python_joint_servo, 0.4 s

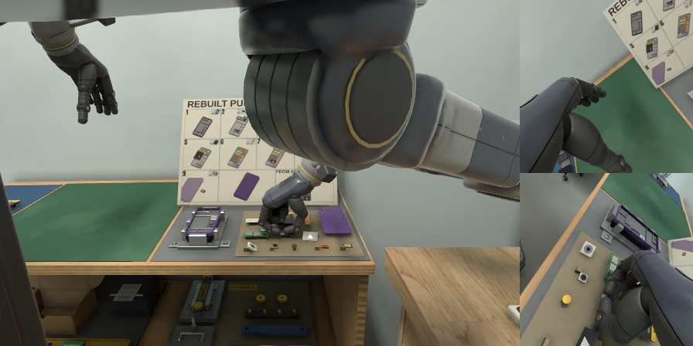R joints 56 70 -94 84 104 -65 -64, 469 -175 6, 0 0 -100, 8 100 0, 0, tips 18 36 106, 19 55 108, 6 44 67, -10 40 59, -21 40 54. L joints 52 99 -64 107 76 -91 53, 489 190 271, 0 0 -100, -100 0 0, 96, tips 15 12 123, 21 -106 124, 4 -106 125, -13 -107 122, -28 -104 102. Torso joints 580. Base. Camera -192 -174 362, 95 6 -31, 5 -100 -3
right.servo_j([0.973, 1.226, -1.636, 1.471, 1.807, -1.141, -1.125])
right.gripper.move(0.000)
right.move_thumb(0.018, 0.036, 0.106)
right.move_index(0.019, 0.055, 0.108)
right.move_middle(0.006, 0.044, 0.067)
right.move_ring(-0.010, 0.040, 0.059)
right.move_little(-0.021, 0.040, 0.054)
left.servo_j([0.914, 1.725, -1.117, 1.862, 1.320, -1.585, 0.930])
left.gripper.move(0.096)
left.move_thumb(0.015, 0.012, 0.123)
left.move_index(0.021, -0.106, 0.124)
left.move_middle(0.004, -0.106, 0.125)
left.move_ring(-0.013, -0.107, 0.122)
left.move_little(-0.028, -0.104, 0.102)
torso.move(0.580)
base.move(0.000, 0.000, 0.000)

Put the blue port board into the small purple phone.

right.servo_j([0.970, 1.233, -1.629, 1.472, 1.811, -1.147, -1.119])
right.move_thumb(0.018, 0.039, 0.104)
right.move_index(0.019, 0.052, 0.106)
right.move_middle(0.006, 0.044, 0.064)
right.move_ring(-0.010, 0.041, 0.057)
right.move_little(-0.021, 0.041, 0.052)
